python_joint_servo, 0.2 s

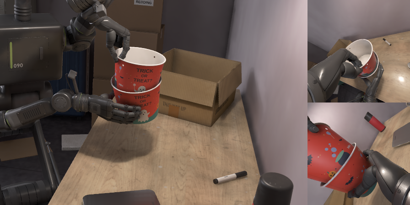R joints 50 0 -49 90 -154 27 -75, 537 219 1019, -1 100 7, 100 2 -10, 96, tips 15 -23 116, 21 123 113, 4 122 116, -13 121 112, -29 118 91. L joints 141 2 -130 56 -71 113 -60, 552 162 1172, 5 7 -100, -2 -100 -7, 0, tips 14 -40 124, 22 -50 124, 6 -50 124, -10 -43 56, -22 -41 51. Torso joints 230. Camera 1668 -411 1556, -78 50 -39, 51 86 9
right.servo_j([0.868, -0.005, -0.861, 1.563, -2.681, 0.472, -1.304])
right.gripper.move(0.096)
right.move_thumb(0.015, -0.023, 0.116)
right.move_index(0.021, 0.123, 0.113)
right.move_middle(0.004, 0.122, 0.116)
right.move_ring(-0.013, 0.121, 0.112)
right.move_little(-0.029, 0.118, 0.091)
left.servo_j([2.465, 0.040, -2.267, 0.984, -1.231, 1.971, -1.052])
left.gripper.move(0.000)
left.move_thumb(0.014, -0.040, 0.124)
left.move_index(0.022, -0.050, 0.124)
left.move_middle(0.006, -0.050, 0.124)
left.move_ring(-0.010, -0.043, 0.056)
left.move_little(-0.022, -0.041, 0.051)
torso.move(0.230)

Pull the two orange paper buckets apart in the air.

right.servo_j([0.869, -0.006, -0.861, 1.563, -2.680, 0.473, -1.303])
right.move_thumb(0.017, -0.027, 0.114)
right.move_index(0.021, 0.116, 0.117)
right.move_middle(0.004, 0.118, 0.118)
right.move_ring(-0.013, 0.119, 0.114)
right.move_little(-0.028, 0.116, 0.093)
left.servo_j([2.465, 0.041, -2.266, 0.983, -1.229, 1.971, -1.052])
left.move_thumb(0.016, -0.068, 0.110)
left.move_index(0.019, -0.035, 0.116)
left.move_middle(0.004, -0.033, 0.113)
left.move_ring(-0.011, -0.043, 0.056)
